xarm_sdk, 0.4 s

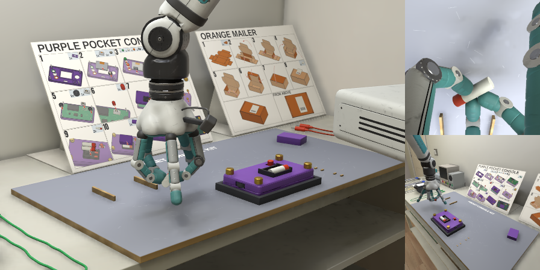R 358 412 64, -3 -1 -100, 57 82 -2, 12, tips 0 -13 133, 97 -32 142, 8 12 133, -8 12 133, -99 -32 140. Base. Camera -617 859 424, 86 -45 -25, -46 -89 2
arm.set_servo_cartesian([357.6, 412.4, 63.8, -178.6, -1.3, 145.4])
arm.set_gripper_position(63)
arm.move_thumb(0.0, -13.1, 132.8)
arm.move_index(97.3, -31.8, 141.7)
arm.move_middle(8.2, 11.9, 133.1)
arm.move_ring(-7.8, 11.6, 133.4)
arm.move_little(-99.1, -32.0, 140.5)
base.move(0.0, 0.0, 0.0)

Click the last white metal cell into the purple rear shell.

arm.set_servo_cartesian([370.4, 296.7, 86.3, -172.0, -3.2, 128.2])
arm.set_gripper_position(0)
arm.move_thumb(0.0, -8.7, 129.9)
arm.move_index(100.3, -32.7, 139.5)
arm.move_middle(6.2, 8.2, 130.0)
arm.move_ring(-5.4, 7.6, 130.1)
arm.move_little(-98.7, -32.0, 140.3)
base.move(0.2, -0.1, 0.0)
